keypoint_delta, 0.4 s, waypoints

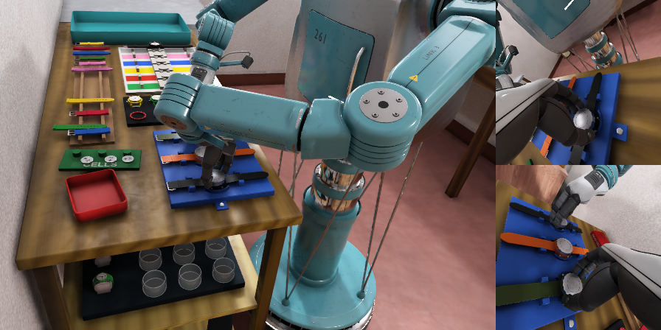R -72 457 784, 0 100 0, -40 0 -92, 41, tips 15 18 124, 24 74 125, 6 74 125. L -16 459 615, 0 100 1, -40 1 -92, 42, tips 15 -18 124, 23 -75 126, 6 -75 126. Base. Camera 1297, 6 57 82, 99 -11 0

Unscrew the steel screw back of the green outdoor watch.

R500502499478500489523501515t501514497i499493499m500494498 L500501501523500512477501484t501483496i499508498m500508497 B500500500
